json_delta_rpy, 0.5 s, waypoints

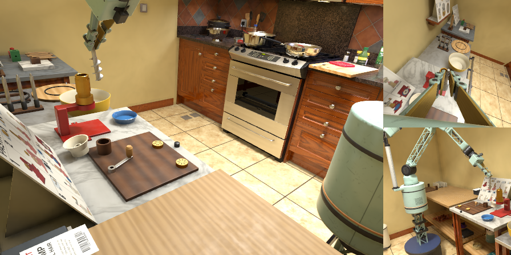R -834 -471 1149, -71 -7 -70, -20 97 11, 13. Base. Camera 64 -814 1299, -66 61 -44, 65 76 7

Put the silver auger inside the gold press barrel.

{"arm": {"position": {"x": -82.8, "y": -18.8, "z": 19.7}, "rotation": {"roll": -4.8, "pitch": -0.6, "yaw": -1.7}, "grip": 0.00}, "base": {"forward": -0.2, "left": 0.1, "turn_left": 0.0}}
